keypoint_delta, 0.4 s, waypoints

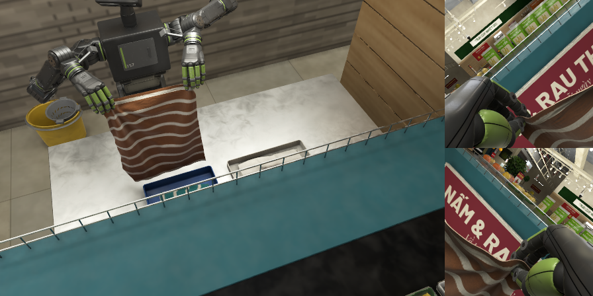R -400 879 913, 36 88 -32, 65 -47 -59, 0, tips 16 49 121, 25 55 125, 4 54 124, -13 50 122, -28 52 109. L -133 872 1006, 1 88 -47, -2 47 88, 0, tips 16 -52 120, 24 -56 126, 3 -49 123, -12 -48 122, -28 -50 110. Base. Camera 2164, -2 77 64, 100 2 0

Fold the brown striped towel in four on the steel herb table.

R514494488471511521470517517t503523487i495482492m500493496r500500500l500500500 L498495480503512534504518532t504480488i495520491m501505497r500500500l500500500 B500500500
